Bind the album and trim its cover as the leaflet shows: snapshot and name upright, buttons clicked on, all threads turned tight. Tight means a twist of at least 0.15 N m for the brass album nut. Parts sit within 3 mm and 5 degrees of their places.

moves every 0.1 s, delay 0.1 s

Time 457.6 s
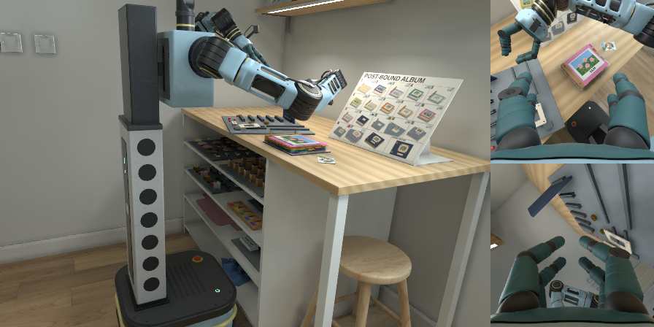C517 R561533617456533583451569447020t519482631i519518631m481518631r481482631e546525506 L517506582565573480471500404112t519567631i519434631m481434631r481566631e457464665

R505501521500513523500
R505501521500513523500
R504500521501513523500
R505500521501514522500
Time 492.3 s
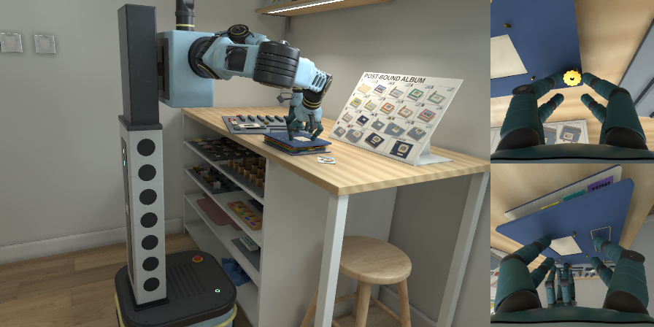C517 R554558543494583556401499490058t519463631i519537631m481537631r481463631e520500447 L559559581508600502473500596023t519519631i519480631m481480631r481521631e496480623

Lt500496499i500506498m500504499r500496499
Lt500490497i500516494m500514495r500487495
Lt500484494i500525489m500521490r500479491
Rt499500500
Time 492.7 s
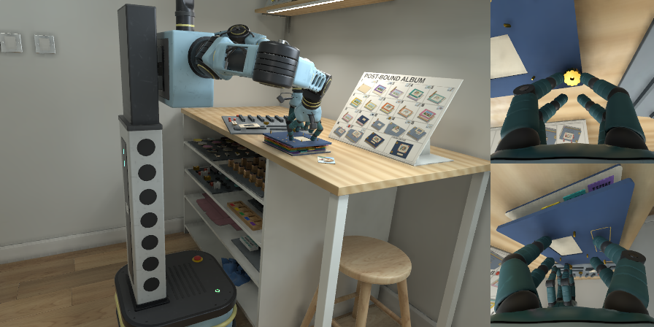C517 R554558544494583556401500490058t519463631i519537631m481537631r481463631e520500447 L559559581508600502473500596019t519518631i519482631m481489629r481513628e496480623

L500499499500512500500i500522491m500509496r500491496
L500499495500535500500t500489496i500518493m500503499r500497499
L499499492500555499500t500491497i500515495m500500501r500500501
L498499491500567499500t500492498i500513496m500498502r500502502
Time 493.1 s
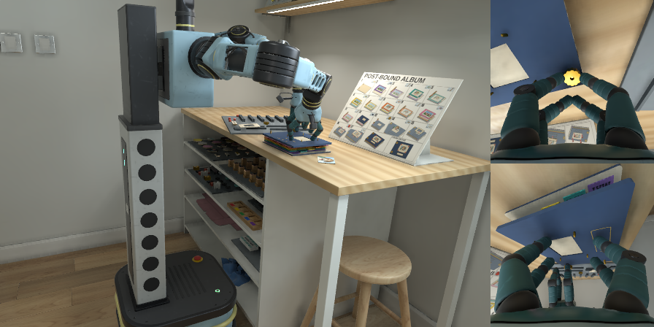C517 R554558544494583556401500490058t518463631i519537631m481537631r481463631e520500447 L559559580509600501493500600019t519517631i519482631m481494626r481507626e496480624

L496499490500572500500t500493498i500512496m500497501r500503501
Rt501499501i500501501 L494499491500574500500t500494498i500510497m500496501r500504501
L492499492500575500500t500495499i500508498m500495502r500505502
L490500494499576500500t500496499i500507498m500495502r500505502
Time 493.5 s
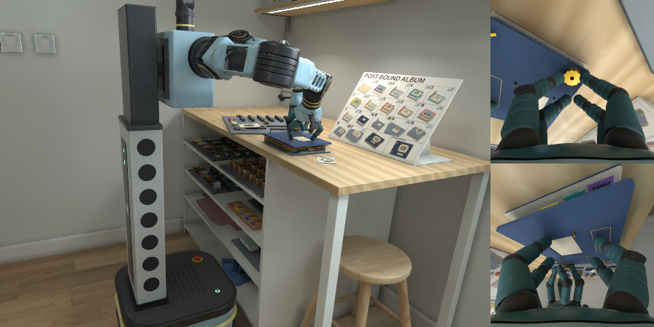C517 R554558544494583556401500490058t518463631i519537631m481537631r481463631e520500447 L558559577507600495565500576020t519517631i519482631m481491628r481510628e497484626

L489500496499576500500
L489500498500575500500t500496499i500506498m500497501r500503501
Rt501500500i500501501 L489500500500575500500
L489500502500575500500
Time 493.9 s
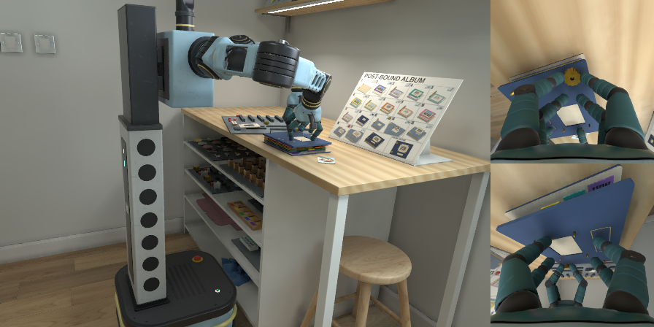C517 R554558544494583556401500490058t518463632i519537631m481537631r481463631e520500447 L554559575499600492600500492020t519518631i519481631m481486630r481515630e497489628

L489500505499575500500
Rt501500499 L490499507499575500500i500507498e500503501
L492500509500575500500m500501500
L494500510500575500500r500499500
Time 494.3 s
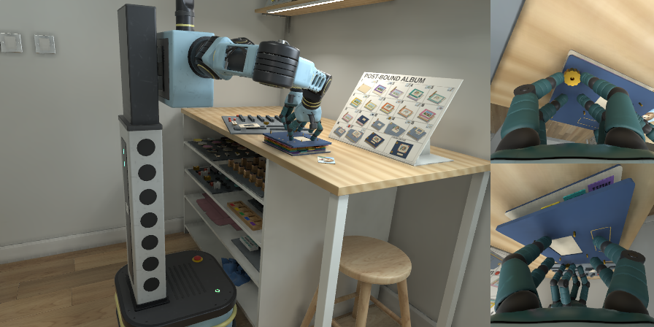C517 R554558544494583556401500489058t519463631i519537631m481537631r481463631e520500447 L551559577493600495561500421020t519518631i519482631m481486630r481515630e497491629

L496500510500575500500
L498500511500576500500
L500500511500576500500i500506498m500499500r500501500
L502500511500575500500t500496499i500505499m500498500r500502500
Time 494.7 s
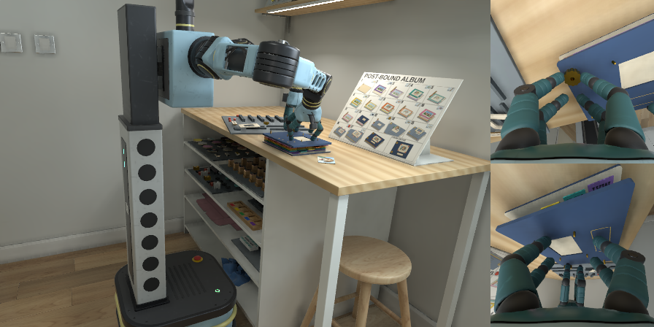C517 R554558544494583556401500489058t519463631i519537631m481537631r481463631e520500447 L550559580492600501493500400020t519518631i519482631m481487630r481515630e497492629

Rt500500501 L504500510500575500500t500497499
L506500509500575500500
L508500508500575500500t500495499i500506498m500501500r500499500
L509500506500575500500t500494498i500508497m500503499r500497499
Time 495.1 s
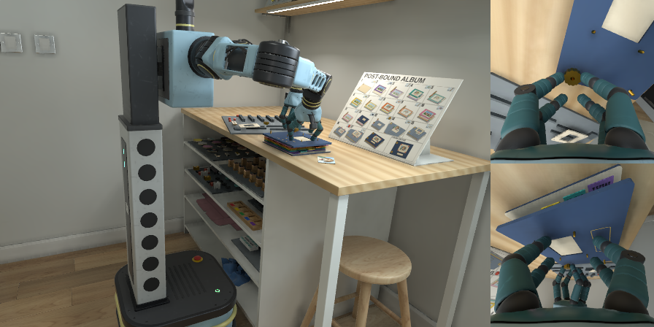C517 R554558543494583556401500490058t519463631i519537631m481537631r481463631e520500447 L552559583496600507416500446021t519519631i519482632m481485630r481516630e497493629

L510500503500575500500t500493498i500509497m500504499r500496499
L511500501500575500500
L509499500500563500500t499494498i501508498m500501500r500499500
L506499500500541500500t499495498i501507498m500499500r500501500
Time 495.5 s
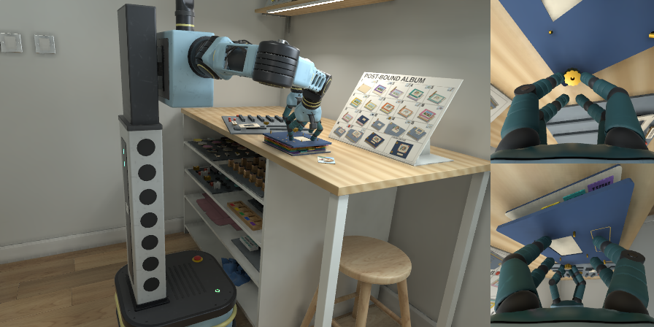C517 R554558543494583556401500490058t519463631i519537631m481537631r481463631e520500447 L556559584502600508403500524020t519518631i519482631m481488629r481513629e497493629

Lt500496499i501506499m500498501r500502501
Li501505499m500497501r500503501
Rt499500500 Li501506498
Li501505498
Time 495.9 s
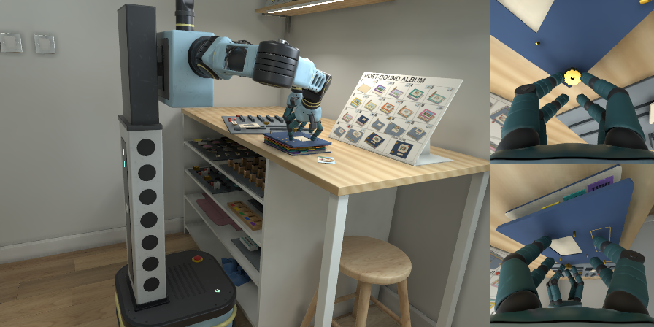C517 R554557543494583556401500490058t519463631i519537631m481537631r481463631e520500447 L556559584504600508408500540021t519519631i519482632m481486630r481515630e497494629

Li501505498
L497499501500488500500t500498499i500502499
L494498501500466500500t500499500i500500501m500501500r500499500
Rt501500500 L491498501500446500500t500502500i500498500m500498500r500502500
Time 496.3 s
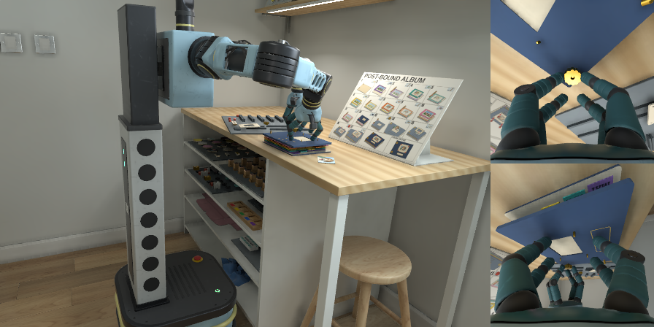C517 R554558543494583556401499490058t518463631i519537631m481537631r481463631e520500447 L556558584503600508404500529022t519519631i519481632m481486630r481516630e497493629

L489498500500434500500t500504500i500496500m500496500r500504500e500494498
L489499498500429500500t500506499i500493499m500492500r500507500
L489500497500427500500i500495500m500492501r500507501
L490500495500426500500t500502500i500497500
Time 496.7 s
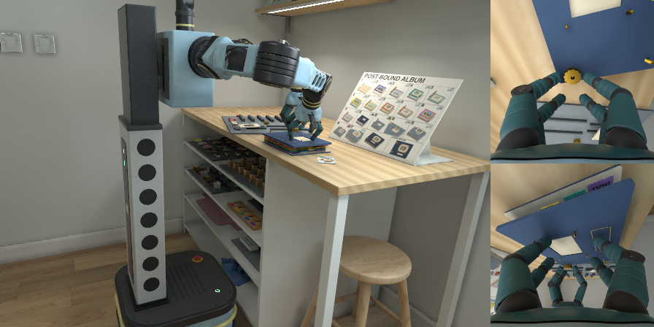C517 R554558544494583556401500490058t518463631i519537631m481537631r481463631e520500447 L553558584497600508406500465031t519524631i519477631m481481630r481520630e497492629

L491500493500426500500
L493500491500426500500m500498500
Ri500500501 L495500490500426501500r500501500
L497500490500426501500m500499500
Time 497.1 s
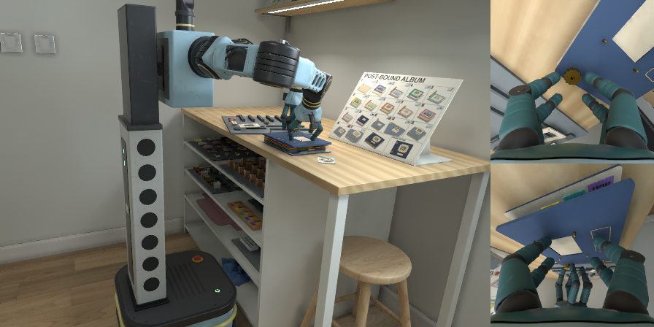C517 R554558544494583556401500489058t518463631i519537631m481537631r481463631e520500447 L550558581492600502471500404034t519525631i519475632m481476631r481524631e497492629

L500500490500426501500
L502499490500426500500
L504499491500427500500i500500499
Ri500500501 L505499492500427500500
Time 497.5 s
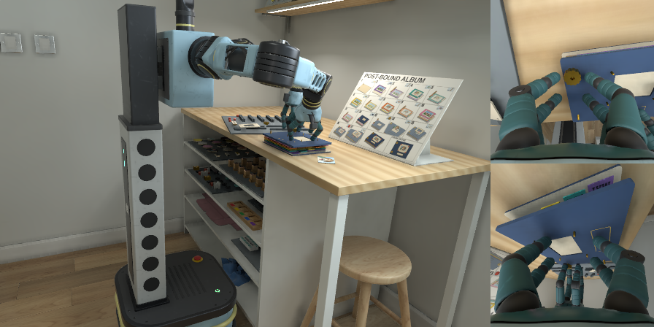C517 R554558544494583556401500489058t518463631i519537631m481537631r481463631e520500447 L551558578492600497541500409034t519525631i519475632m481476631r481524631e497492629

Ri500501500 L507500493500426500500
Ri500501500 L508500495500426500500e500491497
Ri500501500 L509500496500426500500
Ri500500501 L510500499500426500500
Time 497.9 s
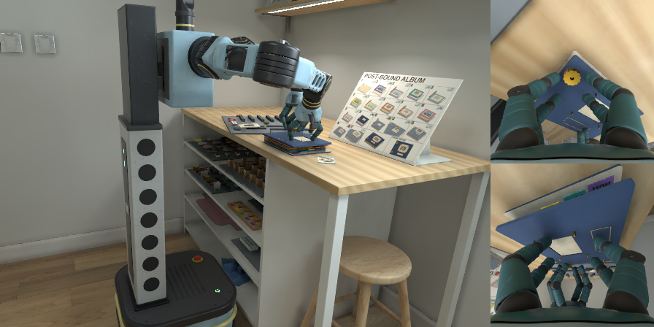C517 R554558544494583556401500489058t518463631i519537631m481537631r481463631e520500447 L553558576497600492594500467034t519525631i519475631m481476631r481524631e497490629

L510500501500426500500
Rt501500500 L510499504500426500500
L509500506500426500500
L507499507500427500500
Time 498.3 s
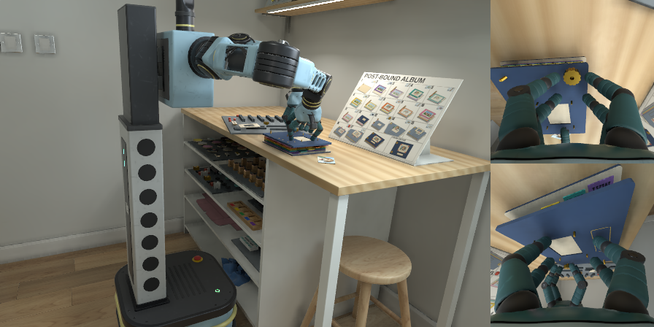C517 R554558544494583556401500489058t519463631i519537631m481537631r481463631e520500447 L557558576504600493588500547034t519525631i519475631m481476631r481524631e497487627

L505500509500427500500
Rt501501500 L504500510500426500500
L502501511500426499500
L501501509500438499500
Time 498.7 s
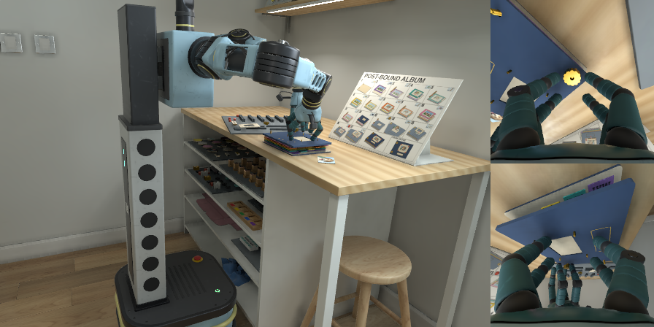C517 R554558544494583556401500489058t519463631i519537631m481537631r481463631e520500447 L559558579508600498527500596034t519525631i519475631m481476631r481524631e497483626

Ri500499500 L500501506500460500500
hold
L499500502500493500500
hold
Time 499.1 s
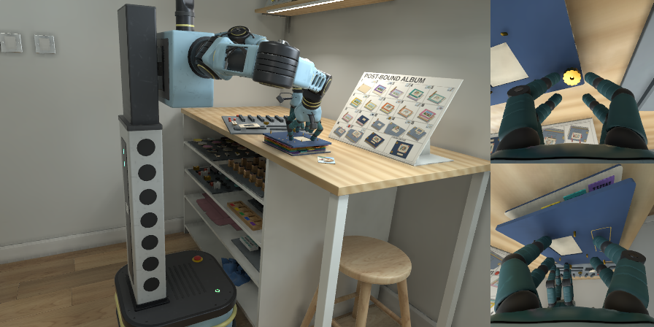C517 R554558544494583556401500489058t519463631i519538631m481537631r481463631e520500447 L559559581509600502483500599034t519525631i519475631m481476631r481524631e496481624

hold
hold
Lt500494500i500504500m500504500r500495500
hold
Rt499500500 Lt500494500m500504500r500495500
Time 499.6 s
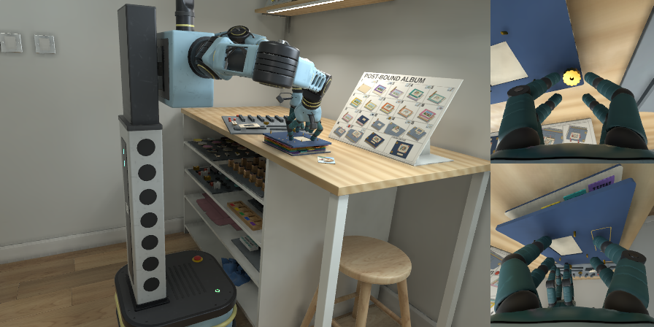C517 R554558544494583556401500489058t519463631i519538631m481537631r481463631e520500447 L559559581509600502482500598029t519522631i519477631m481477631r481522631e496481624

Lt500496500i500504500m500504500r500496500
Ri500498501 Li500504500m500504500
Li500500501m500501500r500499500
Rt501500500 Lt500493498i500507498m500507498r500492498
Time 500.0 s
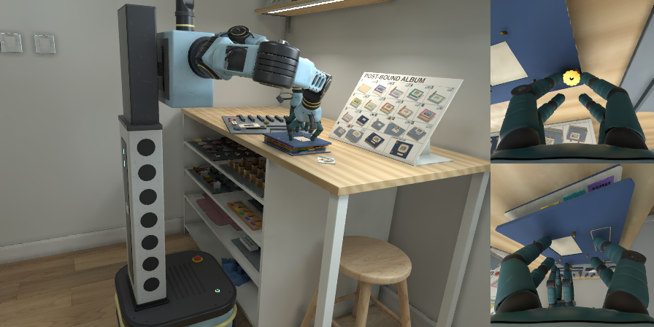C517 R554558543494583556401500490058t518463631i519537631m481537631r481463631e520500447 L559559581509600502482500598022t519518632i519480631m481482631r481518631e496481624

Lt500489495i500515494m500514494r500485494
L500500498500512500500m500512495r500487495
Ri500499501 L500500495500534500500t500491497i500512496m500506498r500494497
L499499492500554500500t499493499i500509498m500499502r500501501
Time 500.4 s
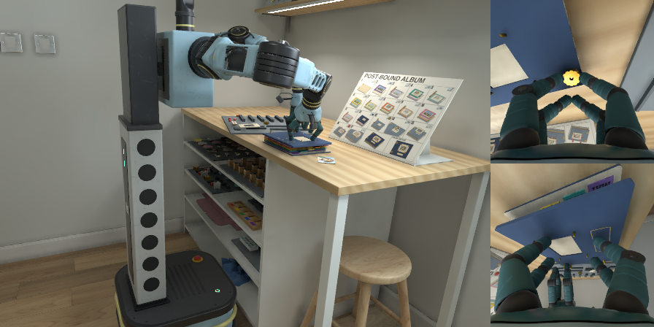C517 R554558544494583556401500489058t518463631i519537631m481537631r481463631e520500447 L559559580509600501495500600019t519517630i519481630m481492627r481506627e496481625

L497499490500566500500i500508498m500497502r500503502
L495500490499571500500t500494498i500507498m500497501
L493500491499573500500t500495498i500505498m500496501r500504501
Rt501501501 L491500492499574500500t500496499i500504499m500495502r500505502
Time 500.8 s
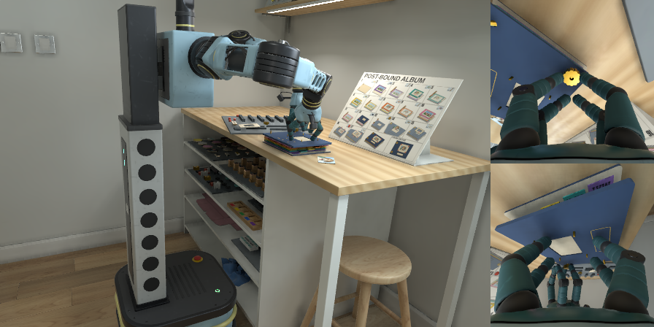C517 R554558544494583555401500489058t519463631i519537631m481537631r481463631e520500447 L558559577506600494564500577020t519517631i519481631m481489629r481509629e497485627

L490500494500574499500t500496499i500503499
L489500496500574499500t500497499i500502499m500496501r500504501e500507503
L488500498500574500500i500502500
L488500501500574500500
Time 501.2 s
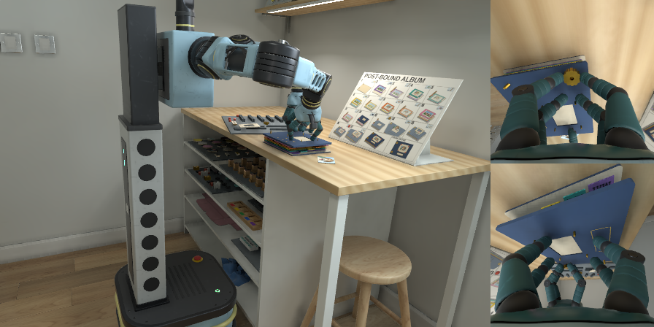C517 R554557543494583556401500489058t519463632i519537631m481537631r481463631e520500447 L555559575502600492599499516021t519518631i519480631m481485630r481513630e497488628

L489499503499574500500
L489500505499574500500t500495499i500504499m500501500r500499500
Rt501500500 L490500507500574500500i500505499m500502500r500498500
L492500508500574500500
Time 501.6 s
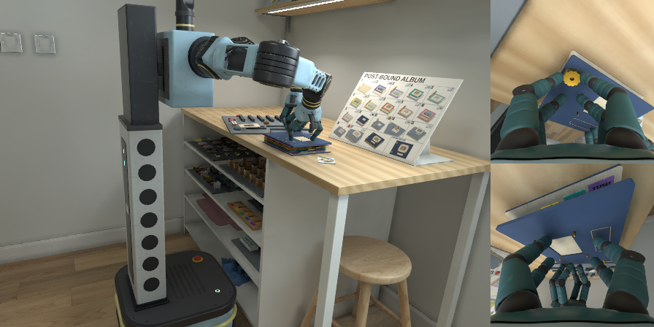C517 R554557543494583556401500489058t519463632i519537631m481537631r481463631e520500447 L552559576494600494572500431021t519518632i519481631m481485630r481514630e497491629

Rt500500499 L494500510500573500500i500504499m500501500r500499500
L496500511500573500500t500496499i500502499m500499500r500501500
L498500512500574500500r500502500
L500500512500574500500t500497499m500498500
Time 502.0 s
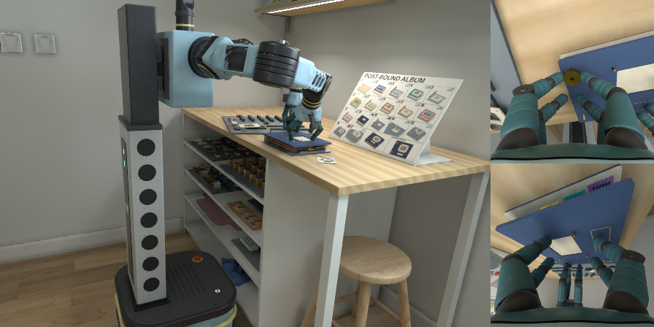C517 R554558543494583556401499490058t519463631i519537631m481537631r481463631e520500447 L550559580492600500499500400021t519518632i519481631m481485630r481514630e497492629

L502500511500574500500i500501499
Rt500500501 L505500510500574500500i500501500r500501501
L507500509500574500500
L508500507500574500500t499495499i500504499m500501500r500499500
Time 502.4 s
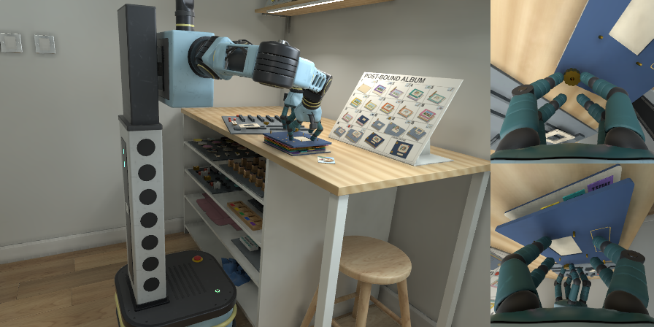C517 R554558543494583556401500490058t518463631i519537631m481537631r481463631e520500447 L552559583494600506426500432022t519518632i519480631m481484630r481515631e497493629

L509500506500574500500
L510500504500574500500i500503499
L511500502500573500500t500496499
L509500500500561499500i500502499m500499500r500501500
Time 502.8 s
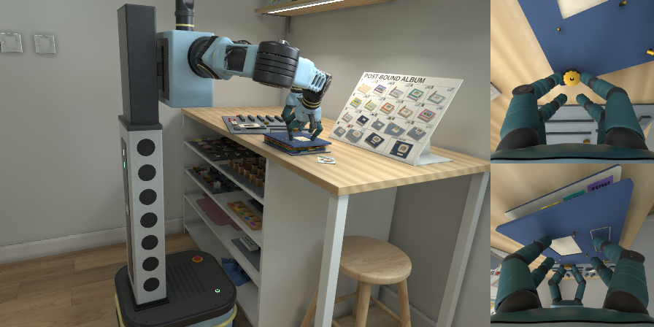C517 R554557543494583556401500490058t518463631i519537631m481537631r481463631e520500447 L555559584500600508400500508021t519518632i519480631m481485630r481514630e497494629

L506500500500540499500t500497499
Li500501500
Lm500499500r500501500
hold
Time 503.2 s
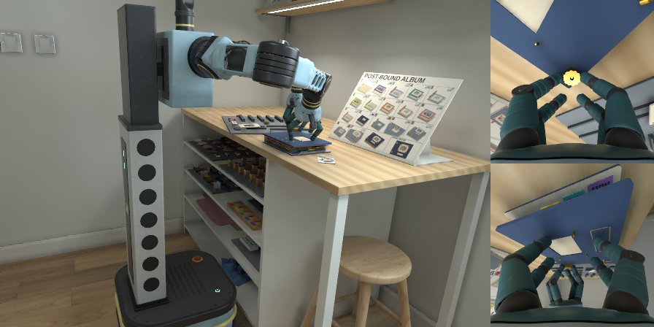C517 R554557543494583556401500490058t518463631i519537631m481537631r481463631e520500447 L556559584504600508409500541022t519518632i519480631m481484630r481515630e497494630

hold
Rt501500500
L499499501500487500500t500498500i500501500e500496498
L495498501500465500500t500500501i500500499
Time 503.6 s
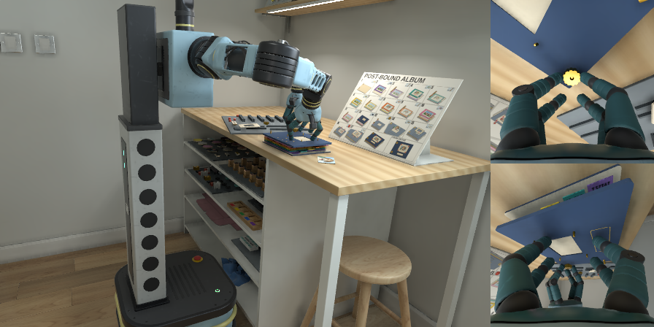C517 R554557543494583556401500490058t519463631i519537631m481537631r481463631e520500447 L556559584504600508409500541022t519518632i519480631m481483630r481516630e497494630

L492498501500445500500t500502500i500498500m500498500r500502500
L490499500500433500500t500504499i500495500m500495500r500505500
L489499498500428500500t500507498i500494500m500494500r500508500
Ri500499500 L489499496500426500500i500497500
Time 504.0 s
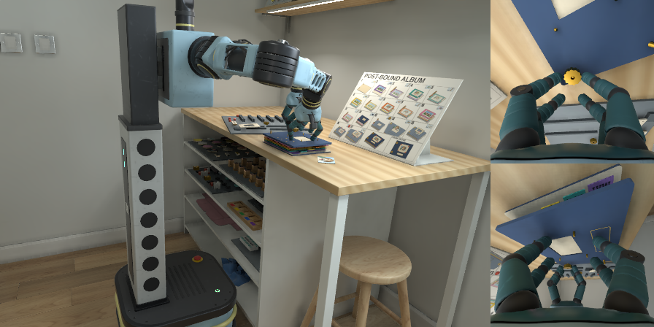C517 R554557543494583556401500490058t519463631i519537631m481537631r481463631e520500447 L554558584499600509401500485028t519521632i519477631m481480630r481518631e497493629

Ri500499500 L490499494500426500500t500503499m500497500
Ri500499500 L491500493500425500500t499500500
Ri500500501 L493500492500425501500t500499500
L495500491500426501500m500499500e500496498
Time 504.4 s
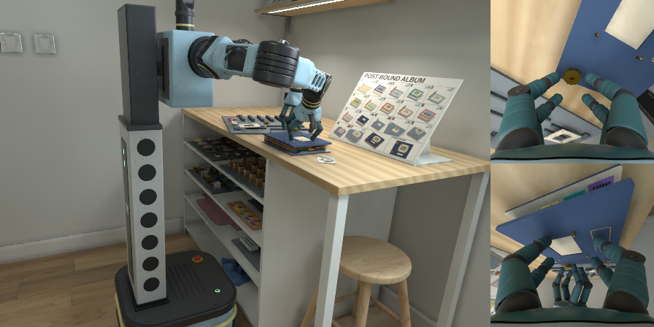C517 R554558544494583556401500490058t519463631i519537631m481537631r481463631e520500447 L551558582493600504452500412034t518525631i519475631m481477630r481524631e497493629

L498500490500426501500e500497498
Rt500500499 L500500489500426500500e500497499
L502500490500425500500e500498500
L504500490500426500500e500496499
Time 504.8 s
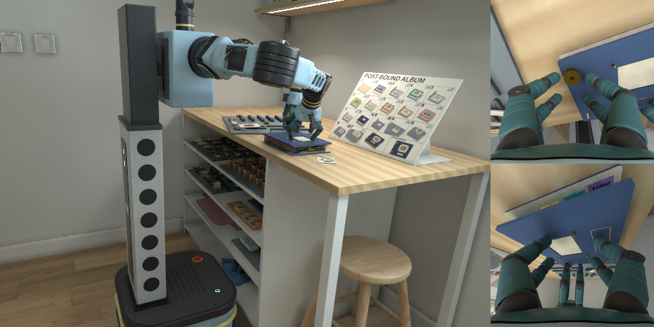C517 R554558543494583556401500490058t519463631i519537631m481537631r481463631e520500447 L550558578492600498522500402034t519525631i519475631m481476630r481524631e497492629

L505499492500426500500
Rt500500501 L507499493500426500500
L508500495500425500500
L509500497500425500500
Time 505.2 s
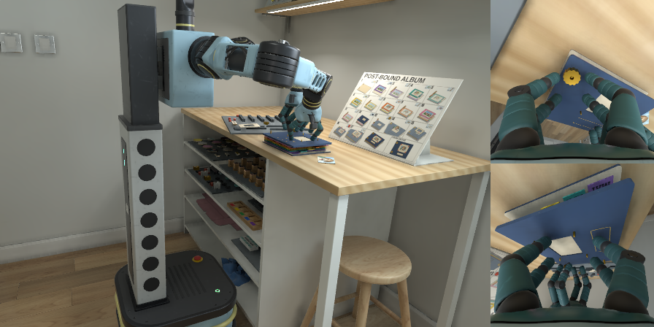C517 R554558543494583556401499490058t519463631i519537631m481537631r481463631e520500447 L552558576496600493586500450034t519525631i519475631m481476630r481524631e497490629

L510500499500426500500
L510500501500426500500
L510500504500426500500
L509499506500426500500
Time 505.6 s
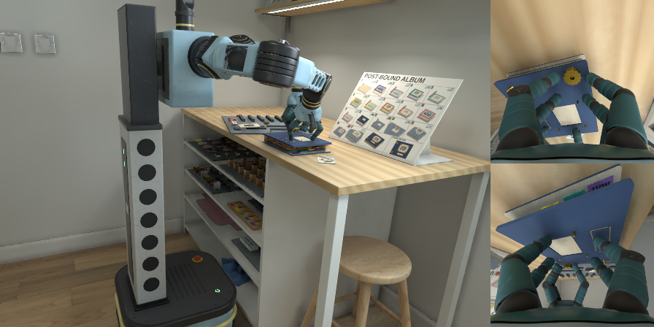C517 R554558543494583556401500490058t519463631i519537631m481537631r481463631e520500447 L556559575504600492592500539034t519525631i519475631m481476630r481524631e497487628

L507499508500425500500
L506499509500425500500
L504500510500426500500e499486491
Rt500499501 L502501511500426500500
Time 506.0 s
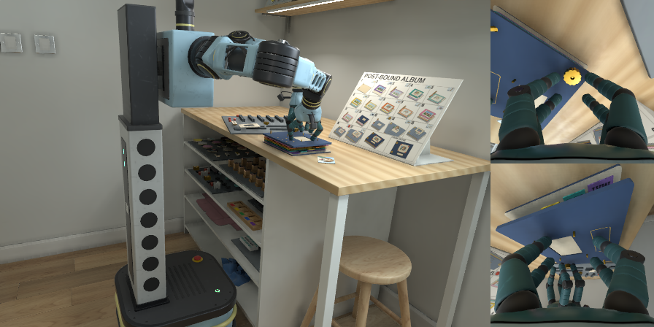C517 R554558543494583556401500490058t519463631i519537631m481537631r481463631e520500447 L559558578508600497534500594034t519525631i519475631m481476630r481524631e497483626

Ri500499500 L500502510500438500500
Ri500499500 L500501506500460500500
Ri500501500 L500501503500480500500
Ri500501500
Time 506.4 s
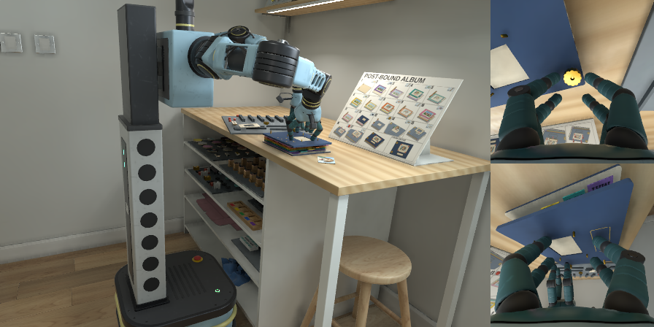C517 R554557543495583556400500490058t518463632i519537631m481537631r481463631e520500447 L559559580508600502481500598034t519525631i519475631m481476630r481524631e497481624

L499500501
Rt500499500
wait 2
Rt500500499 Lt500496500i500505500m500504500r500496500
hold
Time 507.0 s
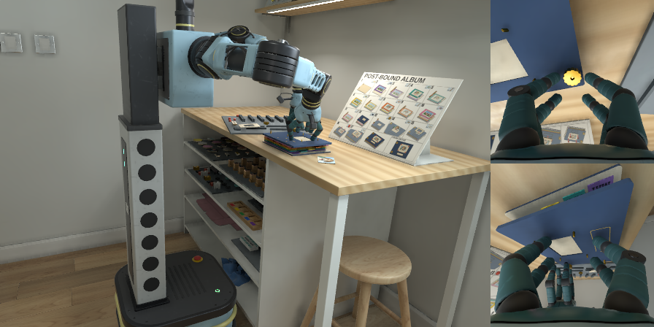C517 R554558543495583556400500490058t518463631i519537631m481537631r481463631e520500447 L559559581508600502479500598034t519525631i519475631m481476630r481524631e496481624

Lt500496500
Ri500500501 Lt500496500i500505500m500503500r500496500
Lt500496500m500503500
Lt500498500i500503499
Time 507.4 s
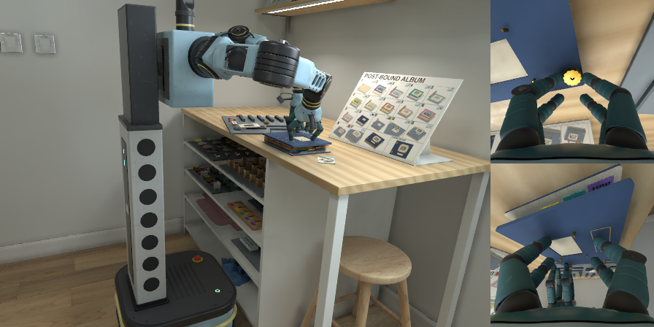C517 R554558544494583556401500490058t518463630i519537630m481537631r481463631e520500447 L559559581508600502479500598024t519520631i519480631m481480630r481520630e496481624

Rt501500501i500500502 Lt500490496i500517493m500516494r500485494
Lt500482492i500529486m500527487r500474487
L499499498500512500500t500481491i500529485m500525487r500475487
L499499495500534499500t500482493i500528487m500514493r500486493
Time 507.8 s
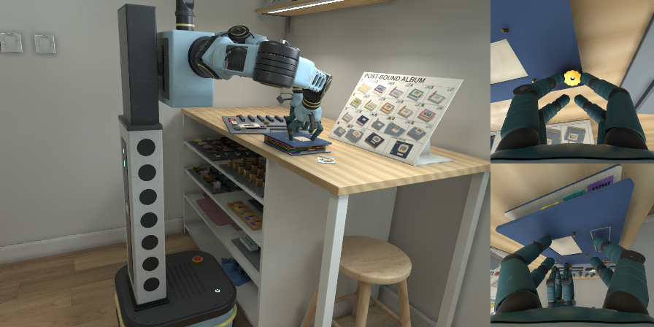C517 R554557543494583556401500490058t519463631i519537631m481537631r481463631e520500447 L559559581508600502480500598018t519517630i519483630m481494626r481506626e497481624

Ri500501501 L499499492500554499500t500485494i500524489m500510496r500490496
L497499490500567500500t500486495i500522491m500507497r500492497
L495499490500572500500t500488496i500520492m500506498r500494498
L494499491500573500500t500489496i500518493m500504498r500495498
